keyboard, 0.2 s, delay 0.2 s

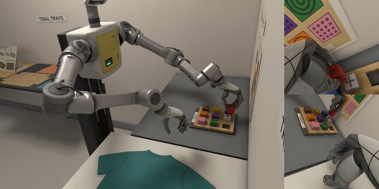R 83 616 785, -2 100 1, 96 1 27, 38, tips 14 24 134, 25 78 136, 7 78 136, -11 79 131. L 421 644 985, 3 100 -1, -98 3 21, 31, tips 15 -27 134, 25 -73 135, 7 -74 136, -11 -68 131. Base. Camera 1528, -5 47 88, 99 11 0

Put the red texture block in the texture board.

L> a17 f3 s25 e4 x14
